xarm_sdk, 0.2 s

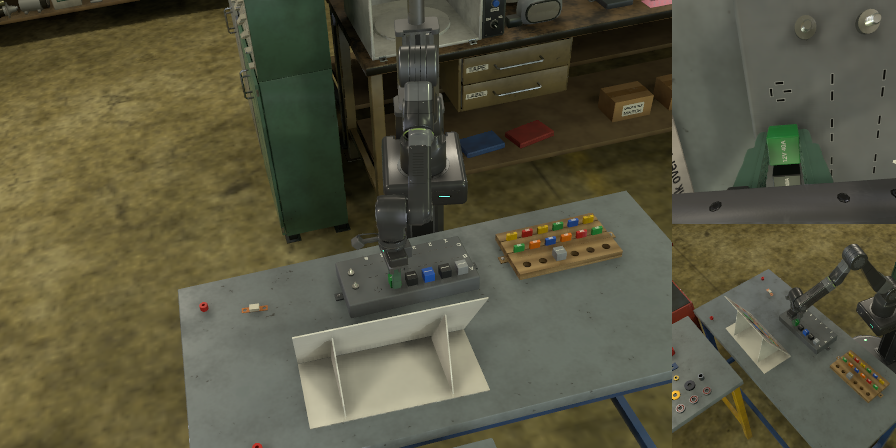R 626 -110 74, 0 0 -100, -97 -24 0, 27. Base. Camera 1976 -102 1406, -76 -8 -64, -2 100 -9
arm.set_servo_cartesian([625.6, -110.1, 74.4, -179.8, -0.1, -75.8])
arm.set_gripper_position(207)
base.move(0.0, 0.0, 0.0)

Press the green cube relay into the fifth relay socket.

arm.set_servo_cartesian([625.4, -109.8, 68.8, -180.0, -0.1, -75.8])
arm.set_gripper_position(0)
base.move(-0.2, -0.1, 0.0)
